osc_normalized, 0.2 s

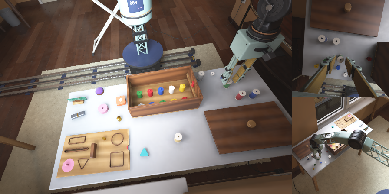R 973 384 804, -1 0 -100, -2 -100 0, 44. Camera 1353 -27 1363, -54 -2 -84, 13 99 -10

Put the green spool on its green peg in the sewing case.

[0.000, 0.002, -0.057, 0.000, 0.000, 0.000, 0.50]
